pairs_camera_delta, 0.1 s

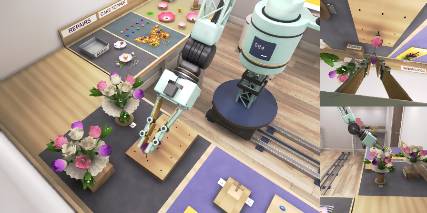R -42 122 743, -49 87 3, 80 46 -39, 17. Camera 778, -1 -64 -77

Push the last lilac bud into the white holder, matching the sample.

position x=-26 y=-34 z=-30 rotation rx=+5.0 ry=+2.7 rz=+0.1 grip=-3
